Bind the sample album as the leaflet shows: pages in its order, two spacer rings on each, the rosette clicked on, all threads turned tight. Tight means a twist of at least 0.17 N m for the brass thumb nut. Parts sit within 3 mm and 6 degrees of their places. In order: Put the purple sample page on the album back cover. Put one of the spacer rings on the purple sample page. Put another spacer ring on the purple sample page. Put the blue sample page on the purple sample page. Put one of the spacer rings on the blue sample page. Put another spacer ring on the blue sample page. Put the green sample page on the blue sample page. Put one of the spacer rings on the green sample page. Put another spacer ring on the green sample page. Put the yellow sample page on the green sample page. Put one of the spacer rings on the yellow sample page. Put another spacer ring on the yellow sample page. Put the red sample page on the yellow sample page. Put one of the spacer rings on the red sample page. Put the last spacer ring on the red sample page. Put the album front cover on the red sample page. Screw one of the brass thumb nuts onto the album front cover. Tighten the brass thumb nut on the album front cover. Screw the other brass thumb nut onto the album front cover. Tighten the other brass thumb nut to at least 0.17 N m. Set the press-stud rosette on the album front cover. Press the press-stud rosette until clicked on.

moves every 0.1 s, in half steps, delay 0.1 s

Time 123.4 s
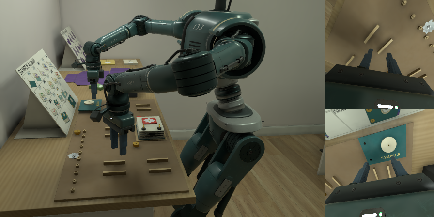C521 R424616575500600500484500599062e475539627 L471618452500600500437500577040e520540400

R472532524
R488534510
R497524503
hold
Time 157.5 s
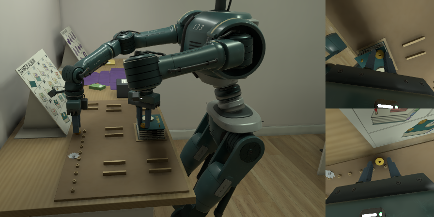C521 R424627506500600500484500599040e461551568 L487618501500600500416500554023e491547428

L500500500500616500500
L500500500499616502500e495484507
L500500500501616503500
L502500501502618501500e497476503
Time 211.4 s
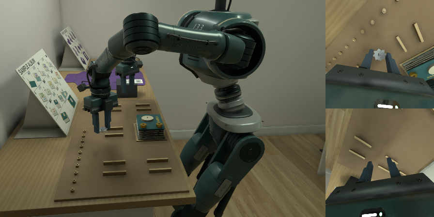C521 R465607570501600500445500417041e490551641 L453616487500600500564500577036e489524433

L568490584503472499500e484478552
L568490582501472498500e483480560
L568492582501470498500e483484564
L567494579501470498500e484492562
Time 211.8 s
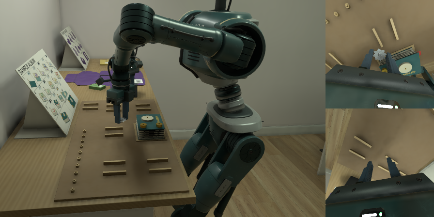C521 R465607570500600500445500417041e490551641 L468614505500600500547500588036e486519444

L561496573500472500500e486494563
L546500555500478500500e491498550
L530506536501484498500e494502534
L513506517501490498500
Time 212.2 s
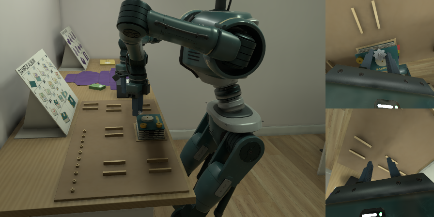C521 R465607570500600500445500417041e490551641 L480613520499600499529501596036e483518457

hold
hold
hold
hold
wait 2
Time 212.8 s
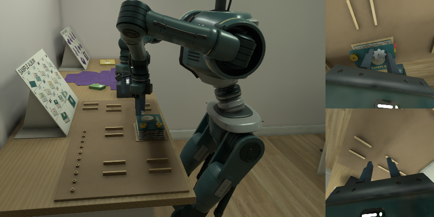C521 R465607570500600500445500417041e490551641 L482614522500600500525500597036e482518459

L514502497500498500500
L525504494500496500500
L528504493
L525504494500496500500
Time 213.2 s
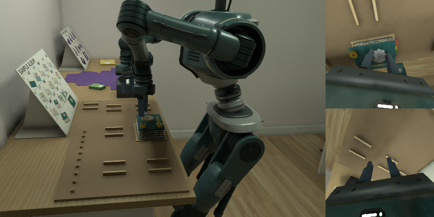C521 R465607570500600500445500417041e490551641 L486614521500600500523500597036e483518459

L521504495
L512504496
L505504498
L502506501
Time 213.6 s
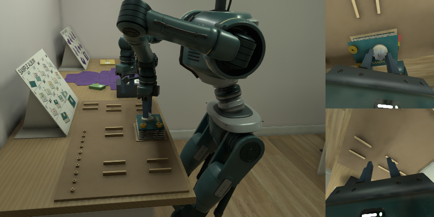C521 R465607570500600500445500417041e490551641 L489615520500600500522500598036e483518459

L500506500
L500506500
hold
hold
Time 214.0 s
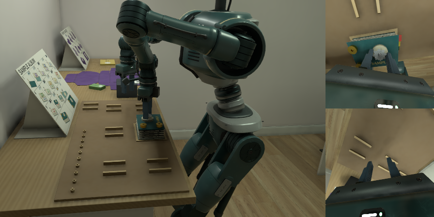C521 R465607570500600500445500417041e490551641 L489616520500600500522500598036e482518459

hold
L500502500
L500502500500500500509
hold
L500502500
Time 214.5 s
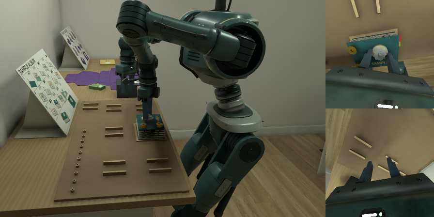C521 R465607570500600500445500417041e490551641 L489616520500600500522500598045e482519459

hold
L500498500
L500486500
L500474500
L500478500
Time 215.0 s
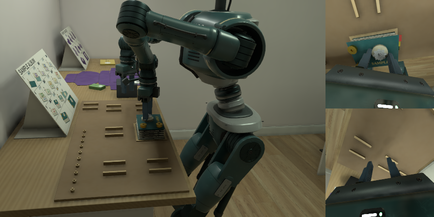C521 R465607570500600500445500417041e490551641 L489615520500600500522500598045e482518459

hold
hold
L500500500500500500461
hold
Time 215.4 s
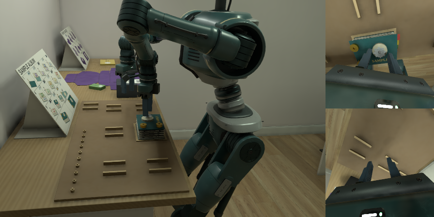C521 R465607570500600500445500417041e490551641 L489613520500600500522500598044e483517458

hold
hold
hold
hold
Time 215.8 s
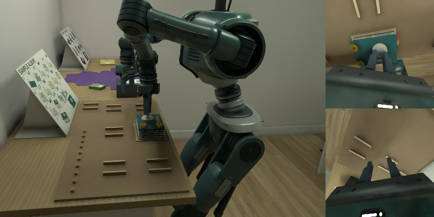C521 R465607570500600500445500417041e490551641 L489613520500600500522500598008e483517458

hold
hold
L500502500
L500506500
L500512500
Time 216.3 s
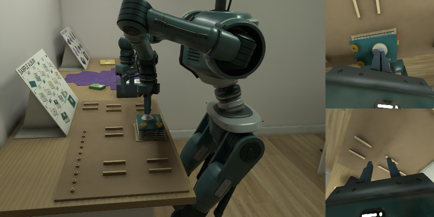C521 R465607570500600500445500417041e490551641 L489613520500600500522500598002e483517458

L500514500
L500514500e499502510
L500516500
L500520500
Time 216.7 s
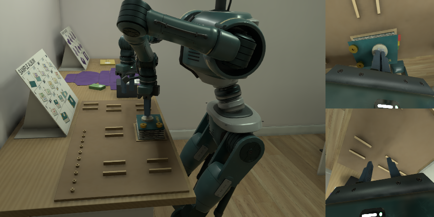C521 R465607570500600500445500417041e490551641 L489615520500600500522500598002e483517459

hold
hold
hold
L503510499
L503500499
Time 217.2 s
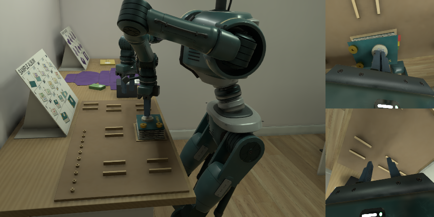C521 R465607570500600500445500417041e490551641 L489615521499600500522500598002e483517459

L503492499
L500488500500500500540
L500490500500500500540
L500496500500500500539
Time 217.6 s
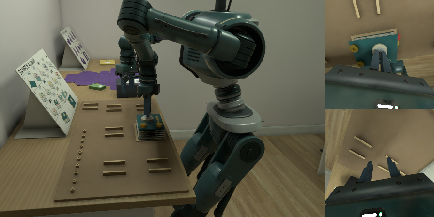C521 R465607570500600500445500417041e490551641 L489613520500600500522500598016e483516459

hold
hold
hold
hold
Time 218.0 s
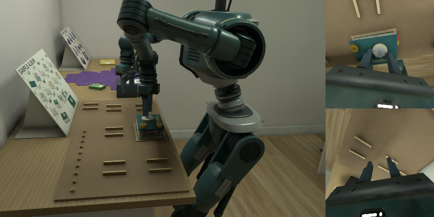C521 R465607570500600500445500417041e490551641 L489613520500600500522500598046e483516459

hold
L500502500
L500510500
L500520500
L500518500
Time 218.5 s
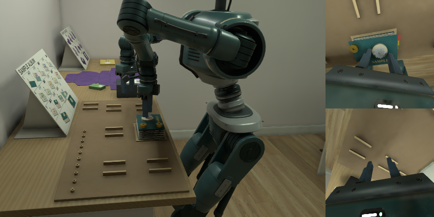C521 R465607570500600500445500417041e490551641 L489614520500600500522500598046e483516459

L500512500
hold
hold
L500500500500500500489
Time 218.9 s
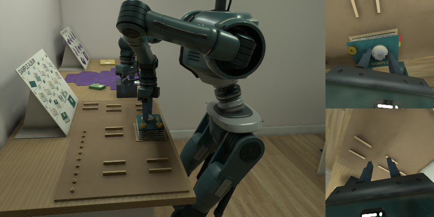C521 R465607570500600500445500417041e490551641 L489616520500600500522500598046e482518460

hold
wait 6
L500498500
L500496500
hold
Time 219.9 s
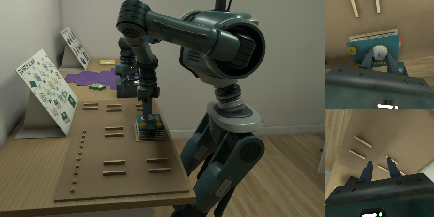C521 R465607570500600500445500417041e490551641 L489616520500600500522500598036e482518460

L500496500
hold
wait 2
L500500500
L500502500500500500516
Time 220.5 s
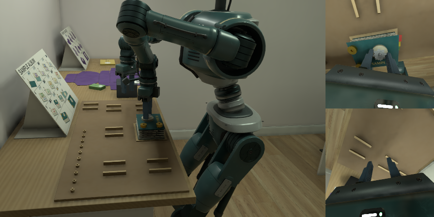C521 R465607570500600500445500417041e490551641 L489616520500600500522500598036e482518459

hold
hold
hold
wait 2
L499480497
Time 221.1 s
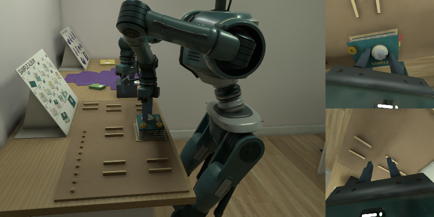C521 R465607570500600500445500417041e490551641 L489616520500600500522500598052e482518459

L500458487
L501454456
L502462422e531462420
L502474399e541468402
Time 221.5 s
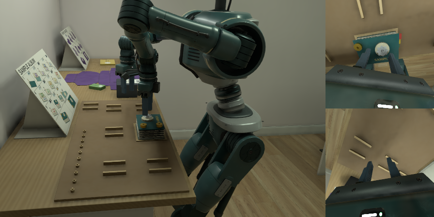C521 R465607570500600500445500417041e490551641 L489610517500600500522500598052e485514454

L503484391e549478394
L503492386e558488391
L501494386e567500390
L503494386e579528380
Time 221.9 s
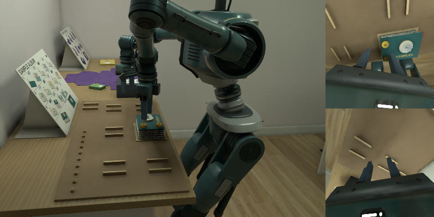C521 R465607570500600500445500417041e490551641 L490605491500600500522500598052e499509425

L503492386e596550373
L504494389e608566382
L502496394e608572405
L502496418
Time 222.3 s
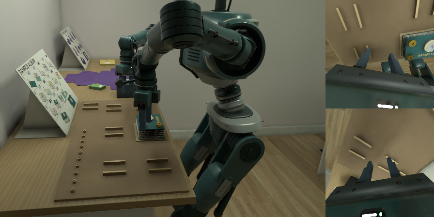C521 R465607570501600500445500417041e490551641 L490604470500600501522499598052e515518406

L501498443
L499498472
hold
hold
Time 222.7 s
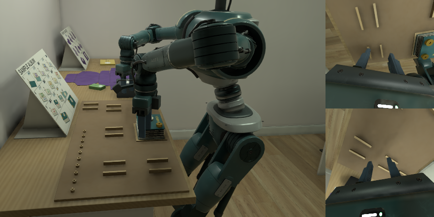C521 R465607570500600500445500417041e490551641 L491603457500600500522500598052e529525397

hold
hold
hold
hold
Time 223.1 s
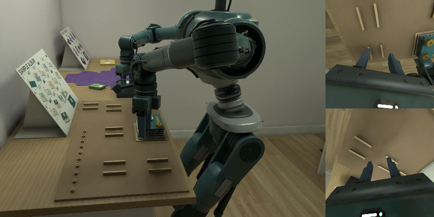C521 R465607570500600500445500417041e490551641 L491603457500600500522500598052e529525397

hold
hold
hold
hold
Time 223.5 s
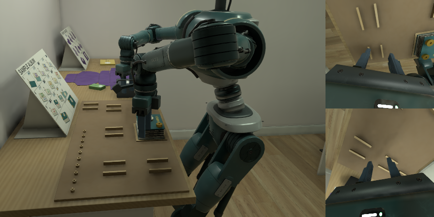C521 R465607570500600500445500417041e490551641 L491603457500600500522500598052e529525397

hold
hold
hold
hold
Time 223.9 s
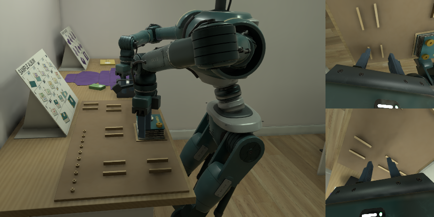C521 R465607570500600500445500417041e490551641 L491603457500600500522500598052e529525397

done
